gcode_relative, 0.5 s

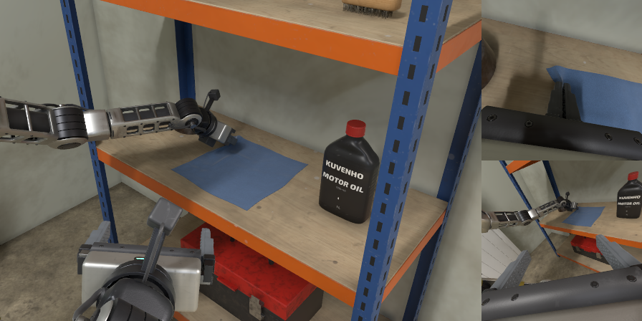R 421 -48 851, 1 96 -28, 99 -4 -12, 110. L 553 664 582, 54 51 -67, 68 -73 0, 2. Camera 491 -479 1220, 7 85 -52, 100 -8 0

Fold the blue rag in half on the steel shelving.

T2 G91 G1 X3.7 Y-3.9 Z27.6 A0.7 B-0.7 C-0.5 S2.7
